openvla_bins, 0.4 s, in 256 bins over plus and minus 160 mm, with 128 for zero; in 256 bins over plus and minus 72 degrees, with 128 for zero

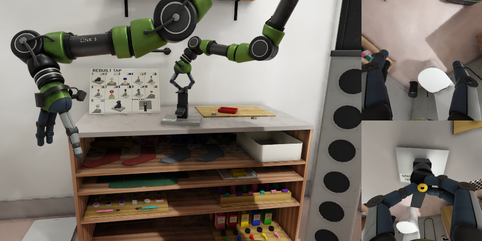R 10 -160 1348, 0 97 25, 100 1 -1, 13, tips 0 -16 129, 12 13 131, -12 15 131. L -295 60 629, -1 97 24, 81 15 -56, 126, tips 0 75 145, 12 -74 147, -12 -74 147. Base. Camera 344, 1 -97 -24

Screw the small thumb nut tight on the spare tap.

128 128 128 128 60 111 42 128 126 128 128 129 128 128 128 128 128 128 128 128 128 128 255 128 128 128 128 128 128 128 128 128 128 128 128
